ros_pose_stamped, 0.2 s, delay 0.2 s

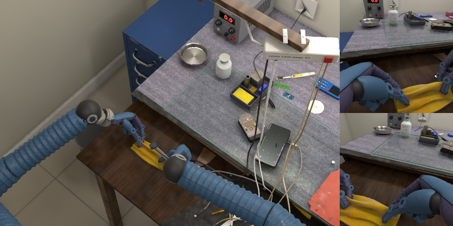R 624 327 22, -9 57 -82, 98 -9 -17, 0, tips 16 25 145, 16 43 143, 6 37 68, -9 36 57. L 614 441 21, -5 -65 -76, -98 -12 17, 0, tips 17 -33 145, 16 -51 141, 7 -37 67, -9 -35 58. Camera -44 -324 1731, 40 37 -84, 65 -76 -2
right_pose: {position: {x: 0.6243, y: 0.3266, z: 0.0220}, orientation: {x: -0.720, y: -0.625, z: -0.158, w: 0.257}}
right_gripper: {position: 0.0004}
right_thumb: {thumb_x: 0.0161, thumb_y: 0.0249, thumb_z: 0.1448}
right_index: {index_x: 0.0155, index_y: 0.0433, index_z: 0.1427}
right_middle: {middle_x: 0.0063, middle_y: 0.0374, middle_z: 0.0681}
right_ring: {ring_x: -0.0088, ring_y: 0.0361, ring_z: 0.0573}
left_pose: {position: {x: 0.6141, y: 0.4409, z: 0.0212}, orientation: {x: 0.721, y: -0.598, z: 0.202, w: 0.286}}
left_gripper: {position: 0.0000}
left_thumb: {thumb_x: 0.0170, thumb_y: -0.0332, thumb_z: 0.1447}
left_index: {index_x: 0.0158, index_y: -0.0512, index_z: 0.1413}
left_middle: {middle_x: 0.0065, middle_y: -0.0371, middle_z: 0.0666}
left_ring: {ring_x: -0.0089, ring_y: -0.0353, ring_z: 0.0576}

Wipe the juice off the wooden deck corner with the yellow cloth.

right_pose: {position: {x: 0.6246, y: 0.3261, z: 0.0220}, orientation: {x: -0.720, y: -0.625, z: -0.158, w: 0.257}}
right_gripper: {position: 0.0000}
right_thumb: {thumb_x: 0.0157, thumb_y: 0.0455, thumb_z: 0.1436}
right_index: {index_x: 0.0190, index_y: 0.0236, index_z: 0.1320}
right_middle: {middle_x: 0.0065, middle_y: 0.0368, middle_z: 0.0659}
right_ring: {ring_x: -0.0088, ring_y: 0.0361, ring_z: 0.0572}
left_pose: {position: {x: 0.6198, y: 0.4413, z: 0.0210}, orientation: {x: 0.721, y: -0.598, z: 0.202, w: 0.286}}
left_thumb: {thumb_x: 0.0163, thumb_y: -0.0507, thumb_z: 0.1426}
left_index: {index_x: 0.0174, index_y: -0.0358, index_z: 0.1339}
left_middle: {middle_x: 0.0069, middle_y: -0.0368, middle_z: 0.0661}
left_ring: {ring_x: -0.0089, ring_y: -0.0348, ring_z: 0.0582}
